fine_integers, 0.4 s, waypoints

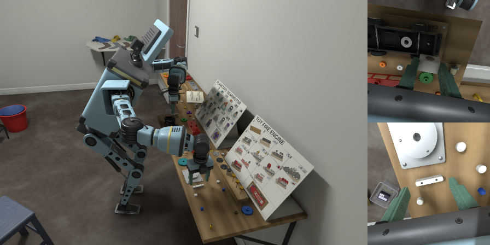R 490 -629 47, 1 0 -100, 95 31 1, 70. L 353 -26 95, -3 1 -100, -16 99 1, 35. Base. Camera 375 -1481 871, 3 86 -51, 100 -2 4
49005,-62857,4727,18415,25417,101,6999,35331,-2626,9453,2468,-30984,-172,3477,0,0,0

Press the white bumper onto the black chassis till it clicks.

48998,-62781,4794,18418,25447,83,6999,35103,-10776,8558,3926,-30828,-7,2577,-2,35,-4
